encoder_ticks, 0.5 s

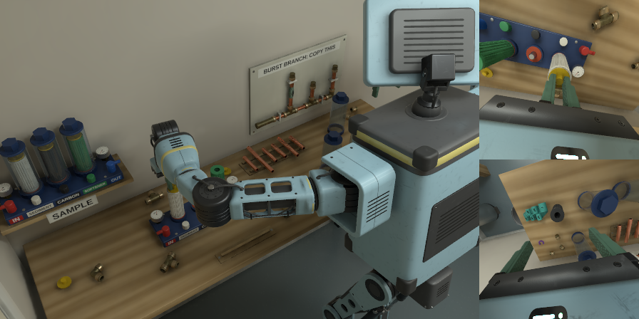R joints 108 65 -87 112 -82 98 -131, 402 -332 270, 0 1 -100, 0 100 1, 110. L joints 92 67 -81 76 86 -92 9, 473 533 184, 0 2 -100, 0 100 2, 14. Torso joints 510. Base. Camera -504 876 1190, 64 -39 -67, -54 -84 -2
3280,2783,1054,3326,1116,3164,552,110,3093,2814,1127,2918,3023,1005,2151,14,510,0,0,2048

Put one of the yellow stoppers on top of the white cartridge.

3283,2779,1055,3323,1116,3167,555,110,3076,2815,1125,2910,3026,1025,2142,0,509,0,0,2048
